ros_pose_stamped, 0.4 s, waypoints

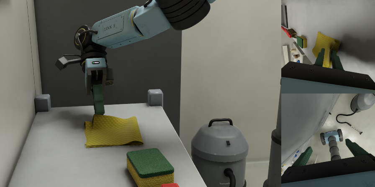R 357 12 1293, 0 0 -100, 0 -100 0, 110. L 317 566 1000, -52 43 -74, 56 -48 -68, 23. Camera -294 1190 1314, 59 -76 -29, -79 -61 -1
right_pose: {position: {x: 0.3568, y: 0.0117, z: 1.2929}, orientation: {x: 1.000, y: 0.000, z: 0.000, w: 0.000}}
right_gripper: {position: 0.1100}
left_pose: {position: {x: 0.3171, y: 0.5659, z: 1.0003}, orientation: {x: -0.846, y: -0.391, z: 0.156, w: 0.327}}
left_gripper: {position: 0.0233}

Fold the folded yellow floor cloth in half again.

right_pose: {position: {x: 0.3569, y: 0.0117, z: 1.2931}, orientation: {x: 1.000, y: 0.000, z: 0.000, w: 0.000}}
left_pose: {position: {x: 0.3214, y: 0.5616, z: 1.0112}, orientation: {x: -0.846, y: -0.391, z: 0.157, w: 0.327}}
left_gripper: {position: 0.0314}
